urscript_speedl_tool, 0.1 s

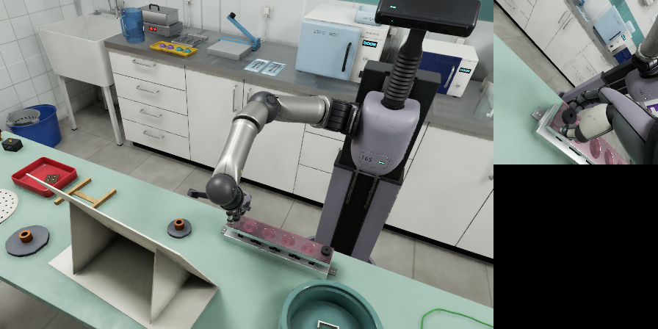R 5 685 656, 0 100 -1, 49 1 87, 32, tips 13 17 105, 20 62 105, 5 62 105, -8 34 55. Base. Camera 765, 3 61 79, 100 -5 0

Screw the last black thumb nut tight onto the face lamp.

speedl(in_tool([0.000, 0.000, 0.000, 0.01, 0.01, -2.12]), a=5)
rq_move(154)
set_thumb([0.000, 0.000, 0.000])
set_index([0.000, 0.000, 0.000])
set_middle([0.000, 0.000, 0.000])
set_ring([0.000, 0.000, 0.000])
set_base([0.000, 0.000, 0.00])
